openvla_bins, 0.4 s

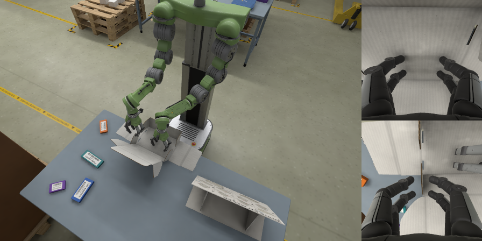R -291 70 1229, -9 68 73, 89 39 -25, 29, tips 19 -23 146, 18 23 146, -18 22 147, -18 -22 147. L -135 166 1289, -11 71 70, 88 40 -27, 71, tips 18 44 146, 18 -43 145, -18 -43 147, -18 43 147. Base. Camera 1959, 2 -59 -80

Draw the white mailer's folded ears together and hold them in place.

123 155 149 128 128 128 11 128 133 126 128 120 126 128 120 125 128 136 125 128 128 128 128 128 128 145 128 128 128 128 128 128 128 127 128 128 128 128 128 128 128
